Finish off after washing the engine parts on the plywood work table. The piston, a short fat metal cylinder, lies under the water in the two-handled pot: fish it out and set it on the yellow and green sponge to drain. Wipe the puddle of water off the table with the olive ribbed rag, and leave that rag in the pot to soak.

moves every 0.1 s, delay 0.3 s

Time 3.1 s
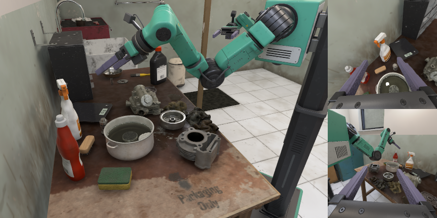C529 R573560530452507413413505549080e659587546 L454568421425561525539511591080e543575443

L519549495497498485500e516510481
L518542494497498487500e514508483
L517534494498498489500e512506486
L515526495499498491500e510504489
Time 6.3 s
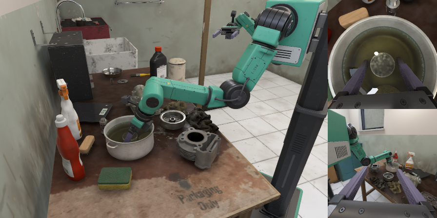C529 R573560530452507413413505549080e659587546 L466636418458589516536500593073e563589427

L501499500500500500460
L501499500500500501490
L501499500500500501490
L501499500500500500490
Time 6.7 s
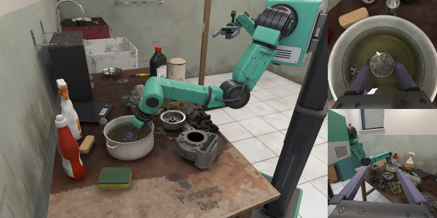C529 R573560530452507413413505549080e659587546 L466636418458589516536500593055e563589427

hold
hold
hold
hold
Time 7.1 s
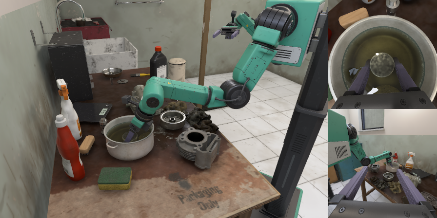C529 R573560530452507413413505549080e659587546 L466636418457589516536501593056e563589427

L501491500
L501481500
L501469500
L501462499e491496504
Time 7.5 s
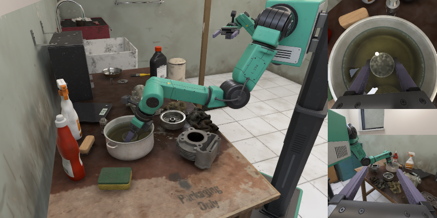C529 R573560530452507413413505549080e659587546 L466636418458589516536501593056e563589427

L500457498e486494508
L500458495500499500500
L499464485500497500500
L497472473500495500500
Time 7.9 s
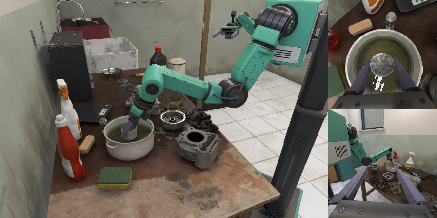C529 R573560530452507413413505548080e659587546 L466623418457589516536501593056e561588428

L495484461500493500500
L494493452500490500500
L493497449500489500500
L494499448500489500500e491485479
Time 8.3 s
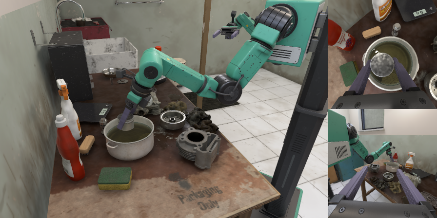C529 R573560530452507413413505549080e659587546 L465609410457589513531501595056e555585427

L494501449499490501500e492484478
L495504451499490501500e493484480
L496512461499492501500
L497521474499494501500
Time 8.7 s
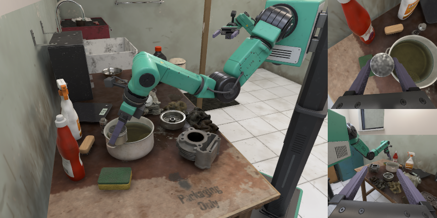C529 R573560530452507413413505549080e659587546 L462609388456589507516500599056e550579419

L499529487
L501532495
L502528500
L502521500
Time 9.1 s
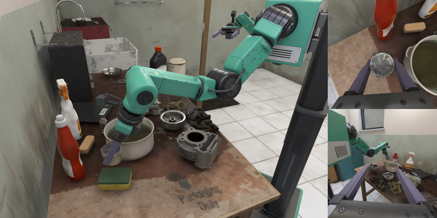C529 R573560530452507413413505549080e659587546 L460616373455589503506500600056e548573413

L501515500
L501510500500500500500
L501504501
L502500501
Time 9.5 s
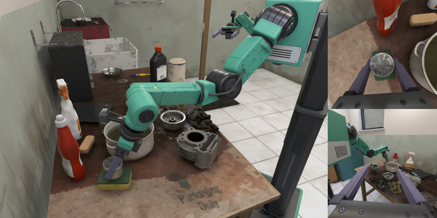C529 R573560530452507413413505549080e659587546 L460627373454589502506500600056e548574413

hold
L501500500
L501500500
hold
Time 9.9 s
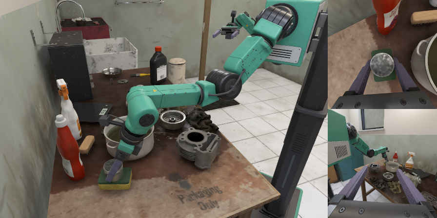C529 R573560530452507413413505549080e659587546 L460629373454589502505501600056e548574413

L501500500500500500518
hold
hold
hold
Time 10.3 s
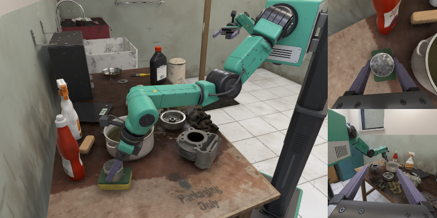C529 R573560530452507413413505549080e659587546 L460629373454589502506501600056e548574413

L501497500
L502489500
L503480500
L504469500
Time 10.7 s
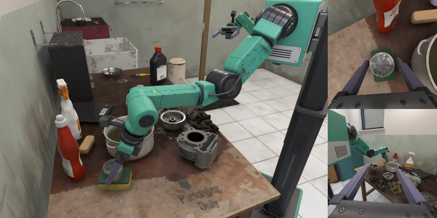C529 R573560530452507413413505549080e659587546 L460630373455589502506500600074e548574413

L505461502500500500506
L507458507500501500500e501501499
L510462514500502500500
L515473526501507500500
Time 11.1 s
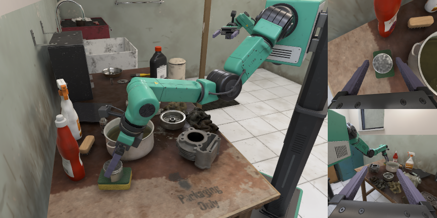C529 R573560530452507413413505548080e659587546 L461620373454589502505501600074e548574413

L519484538501512500500
L522493545501514501500
L524498549502514501500e519521519
L525500551502514500500e521519518
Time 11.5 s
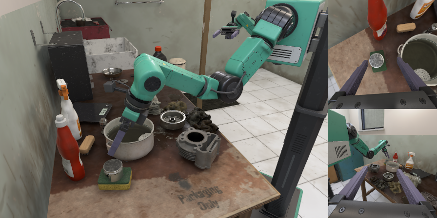C529 R573560530452507413413505548080e659587546 L465606381454589505512501599080e550577415

L525500551501514500500
L525500550501514501500
L525500551502514501500
L525500551502514500500e520511517
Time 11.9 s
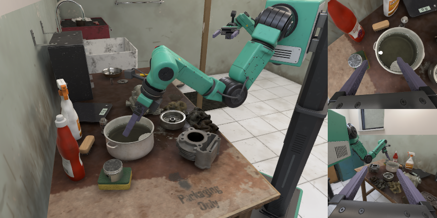C529 R573560530452507413413505548080e659587546 L475605401455588515531500595080e558586423

L525500550501514500500
L525500550501514500500
L525500551502515501500
L525500551502515501500e521505514
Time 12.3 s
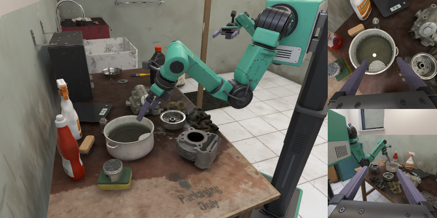C529 R573560530452507413413505548080e659587546 L485605422457587524549500587080e567591432

L525500551502514500500e521503512
L526500550501514500500e520502512
L525500550501514501500e519502512
L525502550502514501500e519501510
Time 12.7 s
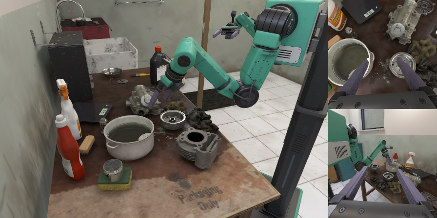C529 R573560530452507413413505548080e659587546 L495605444462586533566500575080e576594439

L525506549502515500500e520500508
L524514547502515500500e521500505
L523521543502515501500
L519526535501513501500
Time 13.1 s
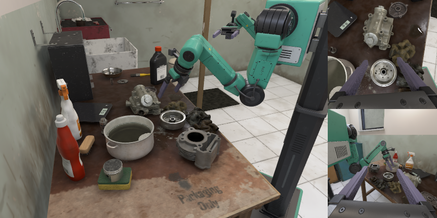C529 R573560530452507413413505548080e659587546 L505606465468585541579500561080e585595443

L515526527501511501500
L511521518501508500500
L507514511501505500500
L503507505501503500500
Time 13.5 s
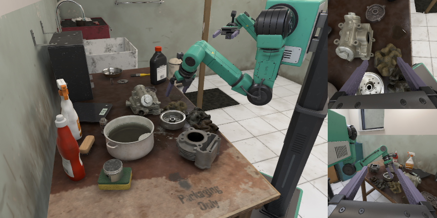C529 R573560530452507413413505548080e659587546 L514615482476585547590501544080e594595445

hold
hold
hold
hold
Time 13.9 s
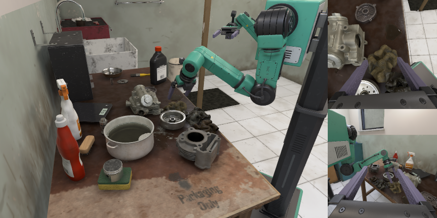C529 R573560530452507413413505549080e659587546 L516621486480584550593500538080e597594444

hold
L500499499
hold
hold
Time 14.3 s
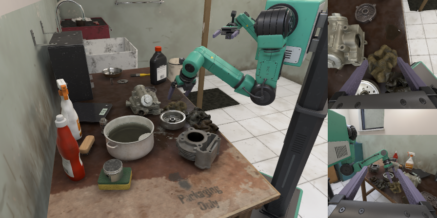C529 R573560530452507413413505549080e659587546 L516621486480584550593500538080e597594444

hold
L500508501
L499516503
L498522504
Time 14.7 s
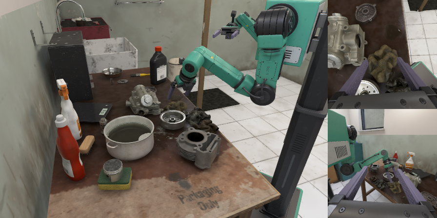C529 R573560530452507413413505549080e659587546 L516620486480584550593500538080e597594444

L498523505
L499520505
L499515504e500500497
L499512503
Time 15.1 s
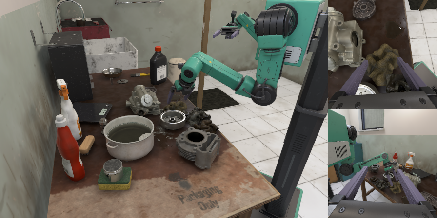C529 R573560530452507413413505549080e659587546 L515628488480584550593500537080e598594444

L499511503
L500507502
L500502500500500500490
L500502499500500500490
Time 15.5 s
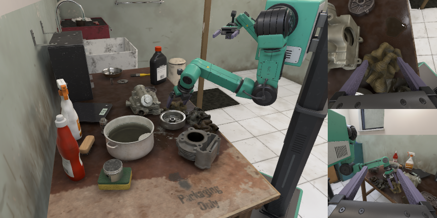C529 R573560530452507413413505549080e659587546 L515635490480584550593500537080e598594443

L500503499500500500490
L500503499500500500490
L501501499500500500490
L501501499500500500490
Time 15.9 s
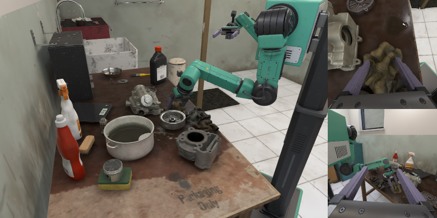C529 R573560530452507413413505549080e659587546 L515637490480584550593500537070e598594443

L501501500500500500490
L500501500500500500490
L500501499500500500490
L501501499500500500490
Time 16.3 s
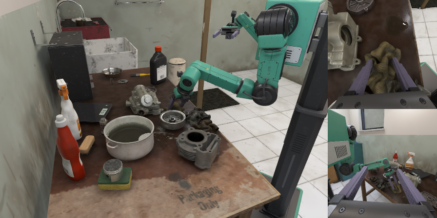C529 R573560530452507413413505549080e659587546 L515637490479584550593501537050e598594443

L501501499500500500490
L501501499500500499490
L501501499500500499490
L500501499499500500490
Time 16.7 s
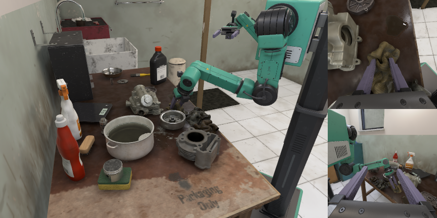C529 R573560530452507413413505549080e659587546 L515637490479584550593501537031e598594443

L500501499499500500490
L501501499500500500491
L501501499500500500493
L501501499500500500494
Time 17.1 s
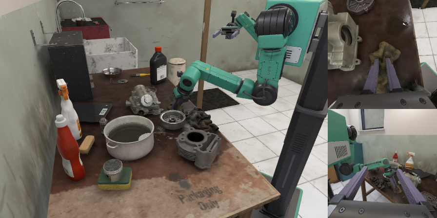C529 R573560530452507413413505549080e659587546 L514637490479584550593501538015e598594443

L501501499500500499494
L501501499500500499494
hold
L501500499
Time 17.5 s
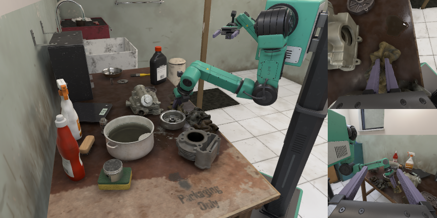C529 R573560530452507413413505549080e659587546 L514637490479584550593501538011e598594443

L501494499
L501485499
L500474501
L500467504
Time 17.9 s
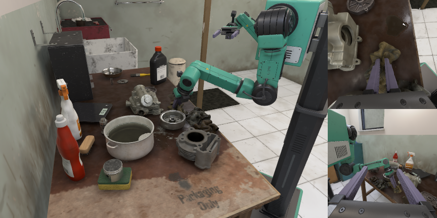C529 R573560530452507413413505549080e659587546 L515637490480584550593500538011e598594444

L500469513500502501500
L500475523501503501500e486500508
L499485534501504500500e481501501
L499494543502505500500e480500504
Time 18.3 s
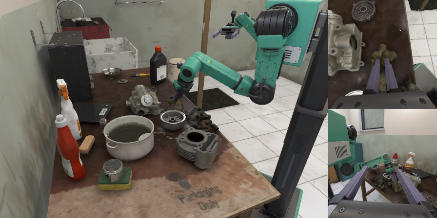C529 R573560530452507413413505548080e659587546 L514626492479584550593500538011e597594446

L499498547502505501500e484498512
L500500547502505501500
L500506540502504501500
L500513531502504501500
